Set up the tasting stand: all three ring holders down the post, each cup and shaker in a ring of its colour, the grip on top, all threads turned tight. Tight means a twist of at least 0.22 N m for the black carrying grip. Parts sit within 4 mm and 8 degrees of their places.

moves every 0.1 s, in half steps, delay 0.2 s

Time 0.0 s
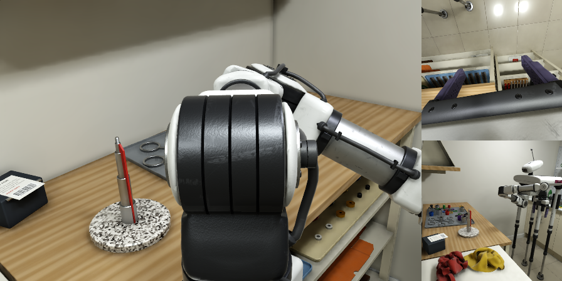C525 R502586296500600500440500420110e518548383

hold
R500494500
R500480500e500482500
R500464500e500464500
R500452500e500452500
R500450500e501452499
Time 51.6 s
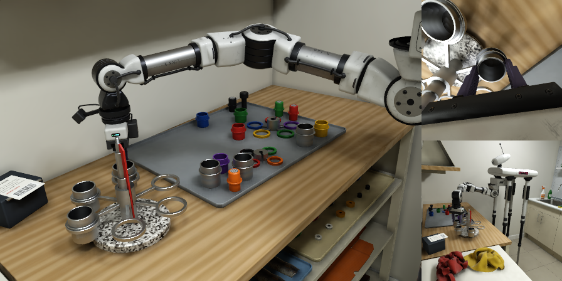C525 R443615458500600500485500599050e529550489

R500502500
hold
hold
hold
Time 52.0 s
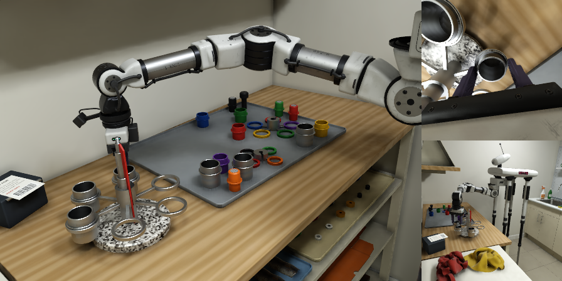C525 R443617458500600500485500599064e528551489

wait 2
R502476501
R508452503
R530448516
R556462529
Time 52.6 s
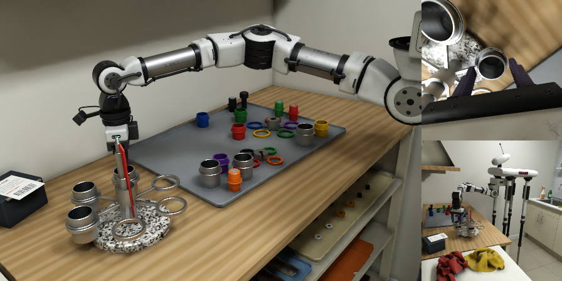C525 R443615458500600500485500599064e529550489

R578480546
R593496553
R599504555e587472574
R601508556e591478569
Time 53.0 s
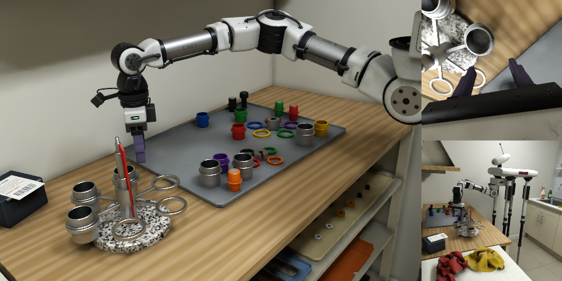C525 R456608465499600500485500599064e538543498

R601508556e592504570
R602508558500500500500e598514567
R602510558
R602508558501500498503
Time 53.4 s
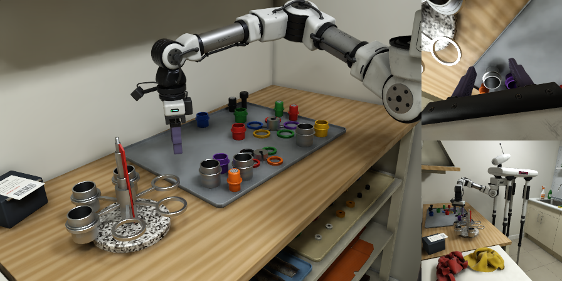C525 R477609477499600500485500599064e556540513

R601508556
R601508556
R601508556
R602508558
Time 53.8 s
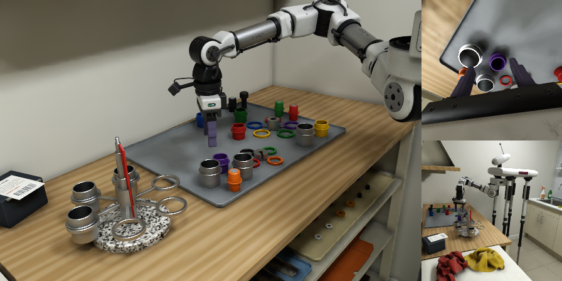C525 R498611489499600500485500599067e578540524

R601508556
R601508556
R601510556
R601510556
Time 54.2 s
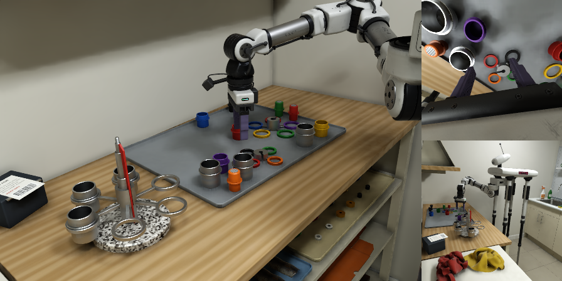C525 R519613500499600500485500599067e602539527

R601508556
R601508556
R601510556
R599512555
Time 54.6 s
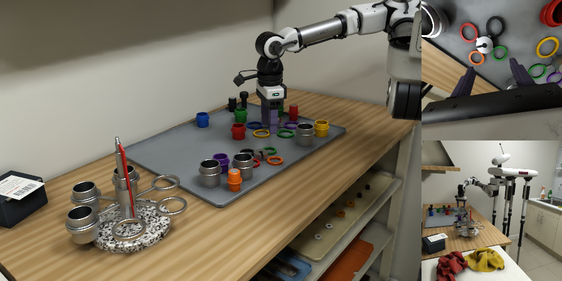C525 R540614512499600500485500599067e626541525

R591510549
R581508543
R561506533
R541504522
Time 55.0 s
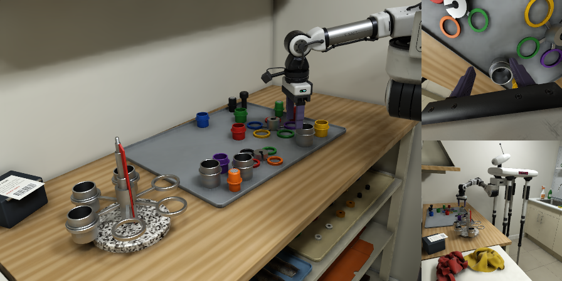C525 R558616522499600500485500599067e648543517

R520502513
hold
hold
hold
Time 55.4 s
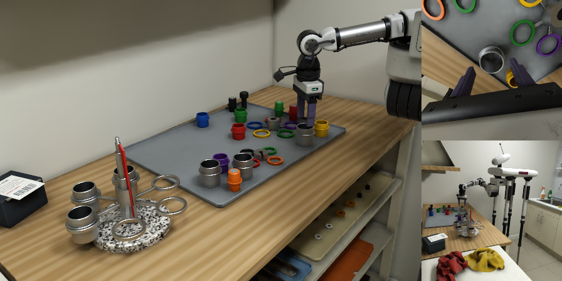C525 R567617527499600500485500599067e656545512

hold
R501518498
R502534497
R501536498
R498528499500502500472
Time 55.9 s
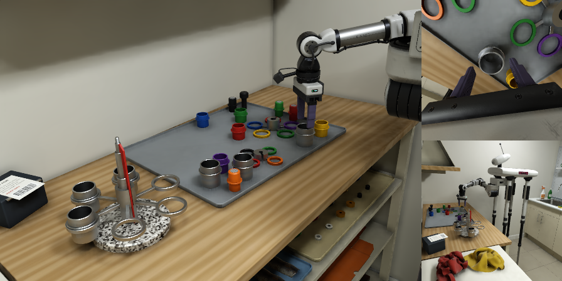C525 R568620527500600500485500599067e656545512

R500520500
R500510500
hold
hold
